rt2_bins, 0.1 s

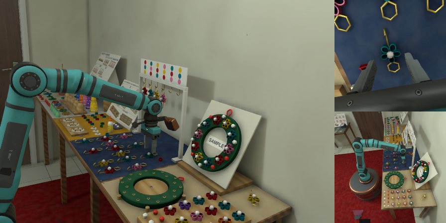R 749 -28 48, 0 0 -100, -7 100 0, 56. Base. Camera 91 -1139 601, 54 80 -26, 84 -54 6

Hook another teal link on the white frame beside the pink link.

0 128 128 121 128 129 128 126 128 128 128
